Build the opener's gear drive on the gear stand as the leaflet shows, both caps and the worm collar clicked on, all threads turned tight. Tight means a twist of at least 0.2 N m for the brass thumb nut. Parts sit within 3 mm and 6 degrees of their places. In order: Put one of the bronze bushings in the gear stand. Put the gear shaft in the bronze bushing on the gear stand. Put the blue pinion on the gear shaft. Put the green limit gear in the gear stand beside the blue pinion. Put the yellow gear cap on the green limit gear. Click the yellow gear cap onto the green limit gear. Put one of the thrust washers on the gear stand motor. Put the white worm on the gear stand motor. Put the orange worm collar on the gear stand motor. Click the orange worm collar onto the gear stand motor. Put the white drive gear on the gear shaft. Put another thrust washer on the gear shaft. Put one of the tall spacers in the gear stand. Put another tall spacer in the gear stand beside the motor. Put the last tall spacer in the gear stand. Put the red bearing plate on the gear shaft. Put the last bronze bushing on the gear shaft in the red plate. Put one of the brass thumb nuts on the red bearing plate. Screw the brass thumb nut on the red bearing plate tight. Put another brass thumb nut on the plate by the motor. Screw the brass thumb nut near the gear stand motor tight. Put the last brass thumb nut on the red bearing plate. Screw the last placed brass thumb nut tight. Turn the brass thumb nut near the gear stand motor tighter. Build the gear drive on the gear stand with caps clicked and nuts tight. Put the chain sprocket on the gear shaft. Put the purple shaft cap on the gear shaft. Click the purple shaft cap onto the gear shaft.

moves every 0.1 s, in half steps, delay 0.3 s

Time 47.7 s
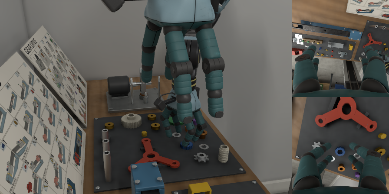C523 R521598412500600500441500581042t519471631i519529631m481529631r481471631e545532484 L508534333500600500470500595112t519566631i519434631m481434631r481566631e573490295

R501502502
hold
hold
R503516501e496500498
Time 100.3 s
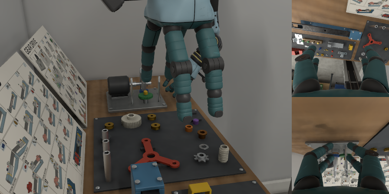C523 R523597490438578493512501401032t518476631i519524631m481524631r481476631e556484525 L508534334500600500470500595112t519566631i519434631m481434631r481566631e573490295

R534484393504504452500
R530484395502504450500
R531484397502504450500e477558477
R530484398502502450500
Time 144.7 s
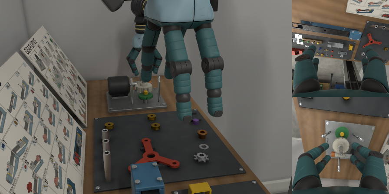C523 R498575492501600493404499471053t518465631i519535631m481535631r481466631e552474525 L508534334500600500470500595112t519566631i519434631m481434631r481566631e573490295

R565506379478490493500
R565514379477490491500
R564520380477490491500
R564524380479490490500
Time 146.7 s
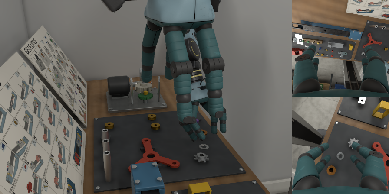C523 R538596411526585454413500450053t518465631i519535631m481535631r481466631e549521503 L508534333500600500470500595112t519566631i519434631m481434631r481566631e573490295

hold
R502498499
Rt500506500i500494500m500494500r500506500
R502502499t500512500i500488500m500488500r500512500
R501506502i500488500m500488500r500512500
R501510502t500511500i500488500m500488500r500512500
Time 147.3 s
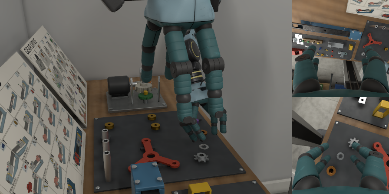C523 R538596411526585454413500451052t518466631i519534631m481534631r481466631e549521503 L508534333500600500470500595112t519566631i519434631m481434631r481566631e573490295

R501510502t500504500i500493499m500494499r500507499
R503510501t500514496i500478492m500479493r500522492
R503510501t500504499i500493498m500493498r500507498
R503512501t500514495i500480492m500480492r500520492
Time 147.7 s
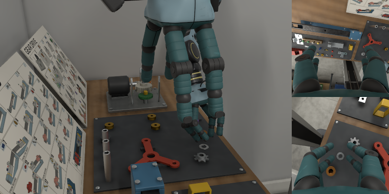C523 R538598411526585454413500450025t518479631i519520631m481520631r481480631e549522503 L508534333500600500470500595112t519566631i519434631m481434631r481566631e573490295

R500512500t500495503i500508504m500507504r500492504
R500512500
R503510501
R503510501t500497501m500506502
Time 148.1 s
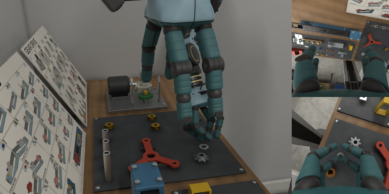C523 R538599411526585454413500451000t518490628i519506626m481507627r481493627e549522502 L508534333500600500470500595112t519566631i519434631m481434631r481566631e573490295

R503510501
R503510501i500501500
R503510501r500499500
hold
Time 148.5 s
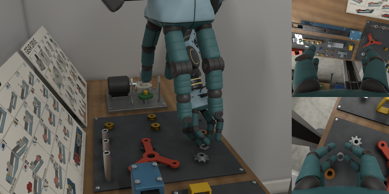C523 R538601411526585454413500451020t518482631i519518631m481518631r481483631e550523501 L508534333500600500470500595112t519566631i519434631m481434631r481566631e573490295

R500504500
hold
hold
Rm500501500
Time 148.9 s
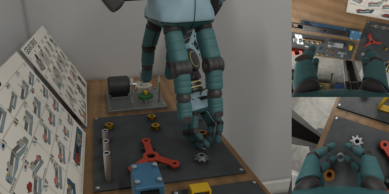C523 R538603411526585454413500451021t518482631i519518631m481518631r481482631e550524501 L508534333500600500470500595112t519566631i519434631m481434631r481566631e573490295

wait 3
R501502502m500501500
hold
hold
Rt500506500i500495500m500495500r500505500
hold
Rt500506500i500495500r500505500
Rt500506500i500495500m500495500r500506500
Rt500506500i500495500m500495500r500506500
Rt500506500i500495500m500495500r500507500
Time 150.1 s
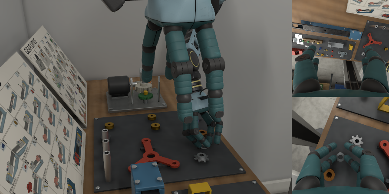C523 R538603411526585454413500451012t518487631i519515631m481515631r481483632e550524501 L508534333500600500470500595112t519566631i519434631m481434631r481566631e573490295

R500502500t500505500i500495500m500495500r500507499
Ri500495500m500495500r500508499
Rt500502499i500498499m500498499r500505498
Rt500504498i500494497m500493497r500510496
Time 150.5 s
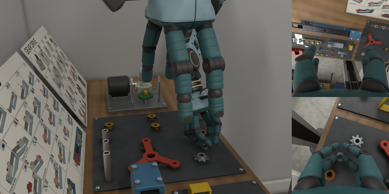C523 R539603411526585454413500451000t518493631i519510631m481510631r481485632e550523501 L508534334500600500470500595112t519566631i519434631m481434631r481566631e573490295

Ri500495497m500495497r500508497
Rt500503498r500508497
Ri500496498
hold
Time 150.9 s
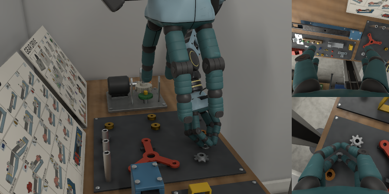C523 R538603411526585454413500451000t518495631i519508631m481510632r481486632e550524501 L508534333500600500470500595112t519566631i519434631m481434631r481566631e573490295

R500500500
R500494500
R501484502
R501468504
R496454512
R485446534t500502499
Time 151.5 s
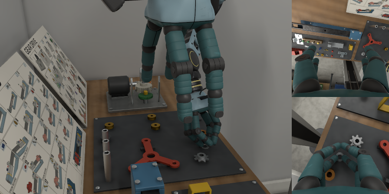C523 R538602411526585454413500451000t518495630i519508631m481510631r481486632e549523501 L508534333500600500470500595112t519566631i519434631m481434631r481566631e573490295

R471444561i500497498
R457446587
R449448602
R442452611
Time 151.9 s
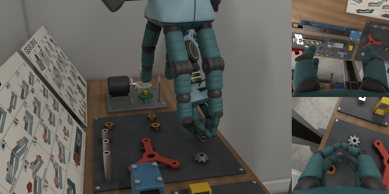C523 R537595415525585454413499451000t518495631i519508631m481511631r481487632e549517507 L508534333500600500470500595112t519566631i519434631m481434631r481566631e573490295

R442456614
R441456617
R441456617
R440456618
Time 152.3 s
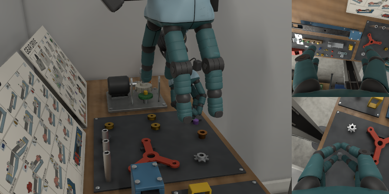C523 R528586431525585454413499451000t518495630i519508630m481511631r481487632e549503517 L508534334500600500470500595112t519566631i519434631m481434631r481566631e573490295

R440458618
R440458618
R440458618
R440456618
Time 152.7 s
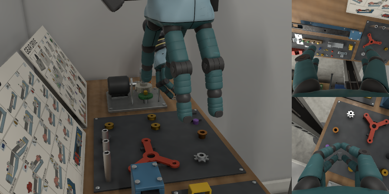C523 R517578454526585454413499451000t518495630i519508630m481511631r481487632e550489522 L508534334500600500470500595112t519566631i519434631m481434631r481566631e573490295

R441458617
R442460614
R445466612
R451480599
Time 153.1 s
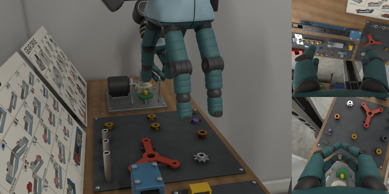C523 R508572471526585454413500451000t518495630i519508630m481511631r481487632e550481524 L508534334500600500470500595112t519566631i519434631m481434631r481566631e573490295

R461496582
R477514552
R491524526
R499522506
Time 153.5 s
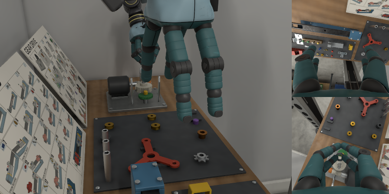C523 R499568489526585453413499451000t518495630i519508630m481511631r481487632e550482523 L508534334500600500470500595112t519566631i519434631m481434631r481566631e573490295

hold
hold
hold
hold
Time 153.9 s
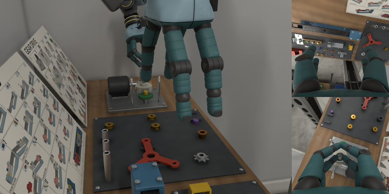C523 R496571494526585454413500451000t518495630i519508630m481511631r481487632e549486522 L508534334500600500470500595112t519566631i519434631m481434631r481566631e573490295

R504512499
R503526498
R503532498
R502532499
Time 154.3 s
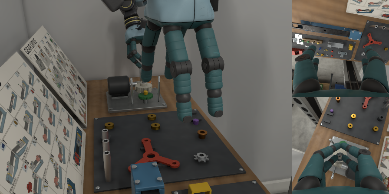C523 R496572494526585454413500451000t518495630i519508630m481511631r481487632e549487522 L508534334500600500470500595112t519566631i519434631m481434631r481566631e573490295

R503538498
R504546499
R503546498
R503538498
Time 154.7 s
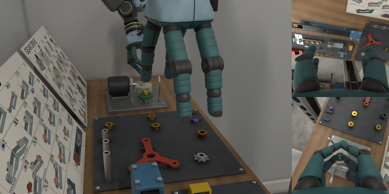C523 R496578494526585454413500451000t518495630i519508630m481511631r481487632e548492521 L508534334500600500470500595112t519566631i519434631m481434631r481566631e573490295

R503524498
Rm500495498
hold
hold
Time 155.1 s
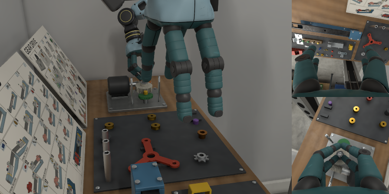C523 R496584494526585454413500451000t518495630i519508630m481507630r481490630e547497519 L508534334500600500470500595112t519566631i519434631m481434631r481566631e573490295

Ri500497499
Rt500498500i500500499m500501500r500500499
Rt500491501i500506501m500507501r500495501
Rt500487501i500510501m500511501r500492501
Ri500510501m500511501r500491501
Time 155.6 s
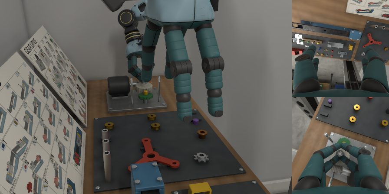C523 R496585495526585454413500451000t518495630i519508630m481507630r481491630e547497519 L508534334500600500470500595112t519566631i519434631m481434631r481566631e573490295

R503500498m500507501r500491502
Ri500502500r500496501
Rm500501500
Rr500501500
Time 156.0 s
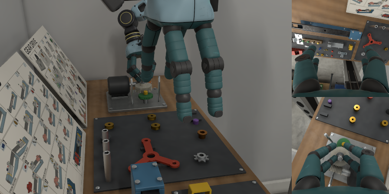C523 R496585494526585454413500451019t518482631i519518631m481517631r481483631e547497519 L508534334500600500470500595112t519566631i519434631m481434631r481566631e573490295

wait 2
R504478499t500498500i500503500m500502500r500498500
R502456496503502501500
R503434483507504503500m500502500
R503422462509506506500
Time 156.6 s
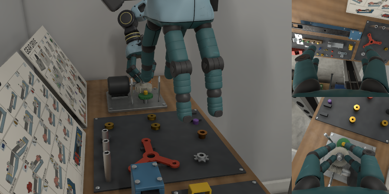C523 R496584494526585454413500451021t518481631i519518631m481518631r481482631e547497519 L508534334500600500470500595112t519566631i519434631m481434631r481566631e573490295

R503428430512508507500
R502442400513510508500
R502460378514512507500
R501472369516512509500
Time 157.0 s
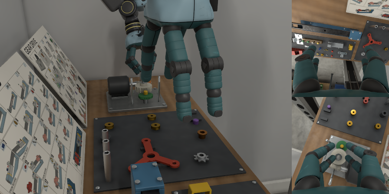C523 R496573489522588458412500453025t518480631i519521631m481520631r481480631e549486523 L508534334500600500470500595112t519566631i519434631m481434631r481566631e573490295

R497480367516514509500
R492486367517514510500e471562471
R485494368518514509500e458578456
R481502368518514509500
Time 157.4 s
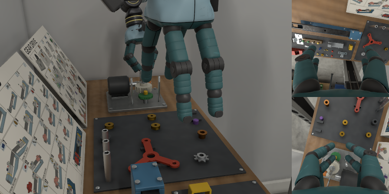C523 R495568469516593466409501459025t518480631i519521631m481520631r481480631e548487522 L508534334500600500470500595112t519566631i519434631m481434631r481566631e573490295

R474508368520514508500
R469514372520514508500
R464518372520514508500
R459524375520514508500
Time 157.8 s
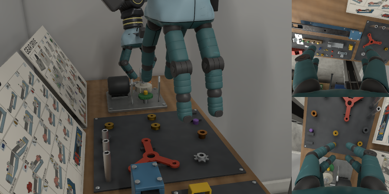C523 R492569447509596475406501467025t518480631i519521631m481520631r481480631e540500513 L508534334500600500470500595112t519566631i519434631m481434631r481566631e573490295

R457528379520514508500
R455532380520512508500
R456534385519512507500
R457534389516510506500
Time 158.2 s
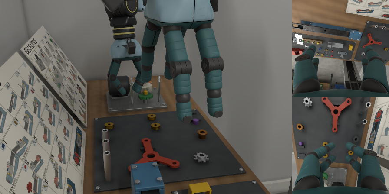C523 R484573427505599486403501474025t518480631i519521631m481520631r481480631e530513494 L508534334500600500470500595112t519566631i519434631m481434631r481566631e573490295

R461532403513508505500
R468530420511508505500
R480528446508506504500
R489526469505504504500
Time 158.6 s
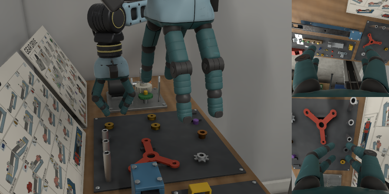C523 R475579406502600497402501481025t518480631i519521631m481520631r481480631e522516470 L508534333500600500470500595112t519566631i519434631m481434631r481566631e573490295

R497518488
hold
hold
hold
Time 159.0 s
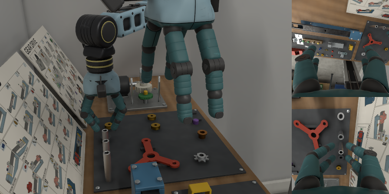C523 R472583400500600500401500483025t518480631i519521631m481520631r481480631e521515459 L508534333500600500470500595112t519566631i519434631m481434631r481566631e573490294

hold
R503500501
R503506501
R503516501
R502526503
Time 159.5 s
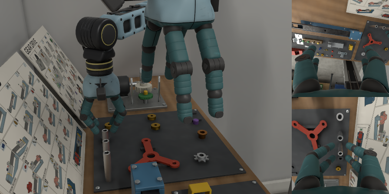C523 R472583400500600500401500483025t518480631i519521631m481520631r481480631e521516459 L508534333500600500470500595112t519566631i519434631m481434631r481566631e573490295

R501532502
R501532502
R503526501
R503518501
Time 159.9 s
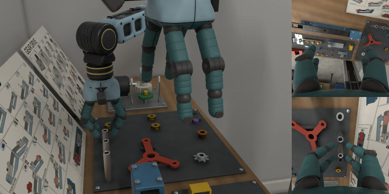C523 R472587400500600500401500483025t518480631i519521631m481520631r481480631e522516457 L508534333500600500470500595112t519566631i519434631m481434631r481566631e573490295

hold
R502502503
hold
hold
